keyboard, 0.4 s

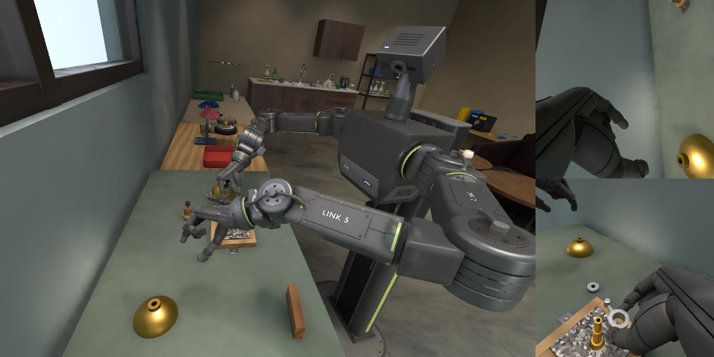R -65 403 611, 24 86 -45, -89 0 -46, 9, tips 13 25 104, 13 55 105, 5 38 53, -9 35 47, -18 35 43. L -110 359 361, -51 75 -42, 76 18 -62, 27, tips 13 -12 105, 13 -66 106, 5 -36 62, -8 -34 55, -18 -33 50. Base. Camera 512, 5 46 88, 99 -11 0

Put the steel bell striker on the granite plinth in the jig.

R> d6 f2 s13 k1 x9 L> a3 f3 s4 i4 q2 l1
